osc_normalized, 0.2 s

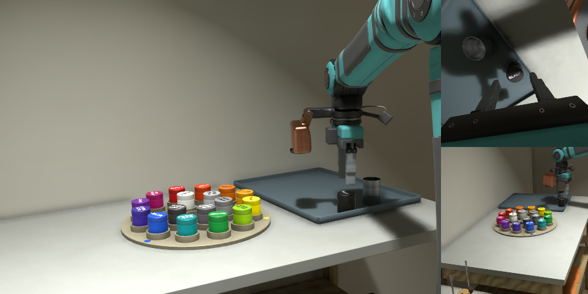R 631 -239 90, 0 0 -100, -91 41 0, 60. Camera -281 459 362, 91 -39 -17, -40 -92 -5

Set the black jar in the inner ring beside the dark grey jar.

[-0.005, 0.006, -0.090, 0.000, 0.000, 0.000, -0.09]
